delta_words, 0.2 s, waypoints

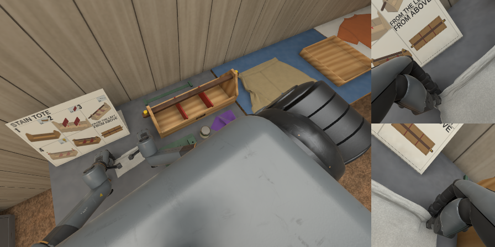R -227 827 283, 2 100 1, -47 0 88, 0, tips 15 39 123, 24 53 124, 6 43 122, -14 42 56. L -397 822 175, 1 100 1, 48 0 -88, 0, tips 17 -39 123, 24 -51 125, 6 -46 123, -14 -43 57. Base. Head -36 64. Camera 847, 0 90 44, 100 0 0

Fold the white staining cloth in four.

R left 3 away 7 tipaway 0t508536480i498480490m500488491r500499501 L left 1 away 1t506463480i498522489m500515490r500500500 B500500500
